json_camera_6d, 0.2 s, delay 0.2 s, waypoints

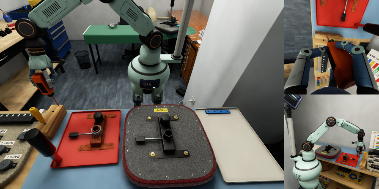R -464 -44 662, -2 89 45, -32 42 -85, 32, tips 0 -15 143, 26 4 145, -22 21 145. Base. Camera 679, 1 -73 -68
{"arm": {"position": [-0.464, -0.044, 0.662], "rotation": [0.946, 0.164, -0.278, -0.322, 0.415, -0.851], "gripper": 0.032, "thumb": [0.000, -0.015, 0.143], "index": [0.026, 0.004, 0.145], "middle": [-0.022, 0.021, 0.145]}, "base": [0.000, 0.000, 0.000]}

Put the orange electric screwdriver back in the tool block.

{"arm": {"position": [-0.504, -0.047, 0.665], "rotation": [0.912, 0.227, -0.340, -0.405, 0.383, -0.830], "gripper": 0.018, "thumb": [-0.002, -0.009, 0.139], "index": [-0.014, 0.000, 0.123], "middle": [0.010, 0.007, 0.127]}, "base": [0.000, 0.000, -0.001]}
